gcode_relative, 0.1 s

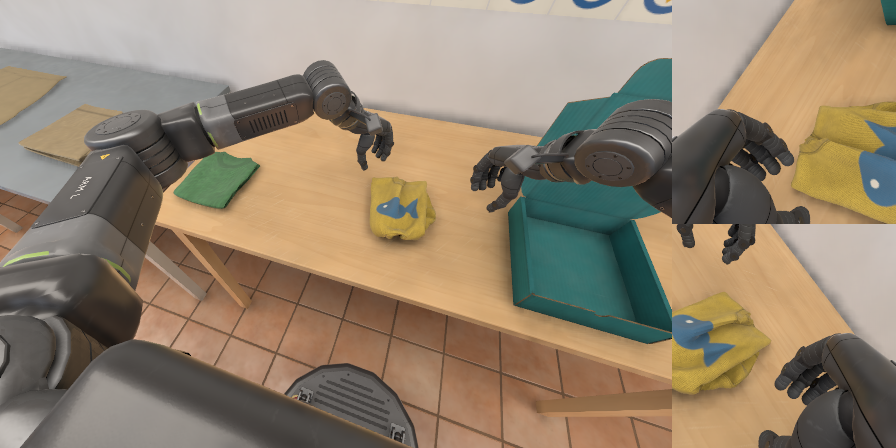R 505 -134 186, 0 4 -100, 89 46 2, 39, tips 15 20 124, 21 74 125, 4 74 125, -13 74 122, -28 77 109. L 584 102 150, 0 -6 -100, -83 56 -3, 39, tips 15 -20 125, 21 -74 126, 4 -74 126, -13 -74 121, -28 -77 109. Base. Head 18 51. Camera 88 24 565, 56 20 -80, 32 -95 -2

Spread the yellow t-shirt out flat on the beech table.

T1 G91 G1 X13.6 Y8.0 Z-6.3 A0.8 B-0.1 C0.9 S38.6
T2 G91 G1 X6.6 Y0.0 Z-6.2 A-0.9 B0.0 C-0.2 S39.2
